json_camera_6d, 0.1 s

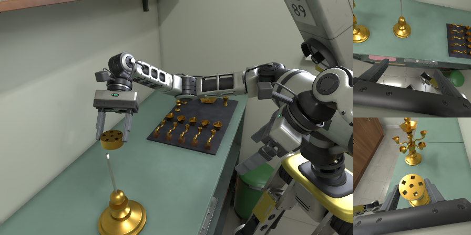R -167 50 625, -7 96 -28, -100 -5 6, 58. L 161 74 523, -47 57 67, 50 -46 74, 110. Base. Camera 665, -3 -86 -52
{"right": {"position": [-0.167, 0.050, 0.625], "rotation": [-0.045, -0.281, -0.959, -0.997, -0.051, 0.062], "gripper": 0.058}, "left": {"position": [0.161, 0.074, 0.523], "rotation": [-0.728, -0.682, 0.067, 0.497, -0.458, 0.737], "gripper": 0.110}, "base": [0.000, 0.000, 0.000]}

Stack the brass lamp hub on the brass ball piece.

{"right": {"position": [-0.177, 0.060, 0.609], "rotation": [-0.043, -0.291, -0.956, -0.996, -0.056, 0.062], "gripper": 0.047}, "left": {"position": [0.161, 0.073, 0.523], "rotation": [-0.728, -0.683, 0.067, 0.498, -0.458, 0.736], "gripper": 0.110}, "base": [0.000, 0.000, 0.000]}
